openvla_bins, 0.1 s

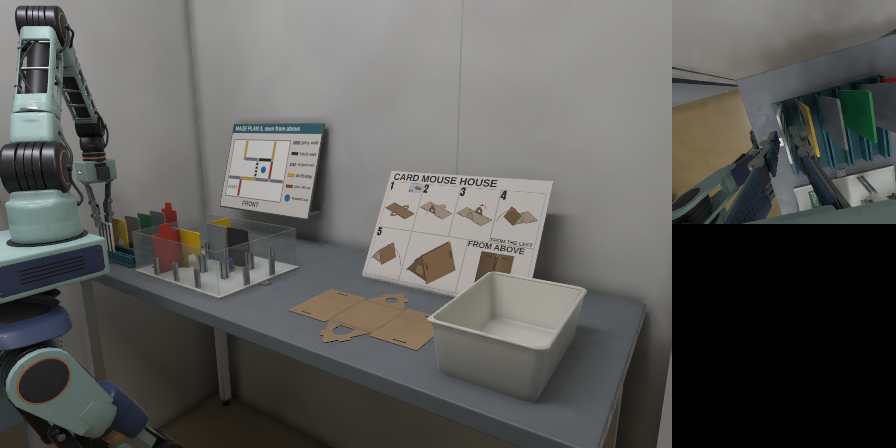R -713 -12 1460, 3 97 23, 61 -19 77, 19. Base. Camera 427, -2 -97 -23

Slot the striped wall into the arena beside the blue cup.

129 132 129 128 128 128 35 128 128 128
